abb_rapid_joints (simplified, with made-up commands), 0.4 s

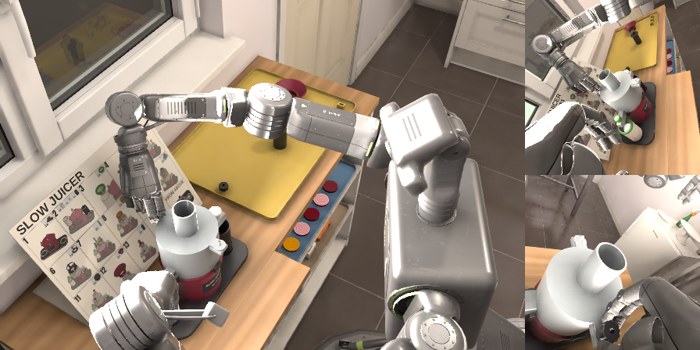R joints 105 9 -80 35 124 -100 -81, 584 -58 1021, 0 -1 -100, -42 91 0, 19, tips 15 30 124, 24 63 125, 7 64 125, -10 40 61, -21 40 55. L joints 102 49 -48 82 114 -107 -31, 461 262 1153, 0 -1 -100, -20 98 -1, 32, tips 15 -23 124, 24 -70 125, 6 -70 125, -10 -40 66, -22 -39 59. Torso joints 220. Base. Camera 261 667 1957, 8 -67 -74, -99 -13 0
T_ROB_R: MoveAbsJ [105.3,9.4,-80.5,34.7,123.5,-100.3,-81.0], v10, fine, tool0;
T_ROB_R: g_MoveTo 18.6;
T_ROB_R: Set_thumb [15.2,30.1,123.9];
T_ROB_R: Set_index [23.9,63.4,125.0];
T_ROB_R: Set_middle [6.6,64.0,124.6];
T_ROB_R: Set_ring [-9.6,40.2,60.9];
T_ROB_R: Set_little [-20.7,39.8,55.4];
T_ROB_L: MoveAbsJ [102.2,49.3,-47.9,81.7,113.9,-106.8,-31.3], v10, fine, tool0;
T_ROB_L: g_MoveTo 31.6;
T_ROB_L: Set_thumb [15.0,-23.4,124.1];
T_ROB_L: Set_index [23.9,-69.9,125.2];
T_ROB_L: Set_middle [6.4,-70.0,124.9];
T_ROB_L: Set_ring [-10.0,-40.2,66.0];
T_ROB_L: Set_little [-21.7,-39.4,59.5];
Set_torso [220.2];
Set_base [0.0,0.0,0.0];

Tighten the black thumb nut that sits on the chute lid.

T_ROB_R: MoveAbsJ [108.5,26.7,-88.0,68.8,117.6,-69.4,-34.5], v400, fine, tool0;
T_ROB_R: g_MoveTo 3.9;
T_ROB_R: Set_thumb [18.2,57.1,113.0];
T_ROB_R: Set_index [21.5,49.7,120.2];
T_ROB_R: Set_middle [5.9,50.9,118.9];
T_ROB_R: Set_ring [-9.6,40.2,57.9];
T_ROB_R: Set_little [-20.8,40.0,52.5];
T_ROB_L: MoveAbsJ [102.1,49.3,-47.9,81.7,113.9,-106.8,-31.3], v10, fine, tool0;
T_ROB_L: g_MoveTo 32.0;
T_ROB_L: Set_thumb [14.8,-23.5,124.1];
T_ROB_L: Set_ring [-10.1,-40.2,66.2];
T_ROB_L: Set_little [-21.0,-39.4,58.8];
Set_base [0.1,0.0,0.0];
